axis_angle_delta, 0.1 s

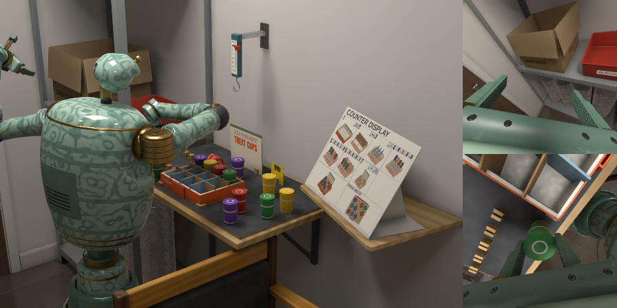R 358 66 85, 0 0 -100, -85 -52 0, 51. L 185 631 423, 82 41 -41, 16 -83 -53, 110. Base. Camera -1296 -1654 1033, 72 59 -36, 63 -78 -1

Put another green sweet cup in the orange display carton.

right position: 0.0 0.0 3.2; rotation: 0.61 -0.79 -0.03 0.5; gripper: 4.6
left position: 0.0 0.0 0.0
base: 0.0 0.0 0.0
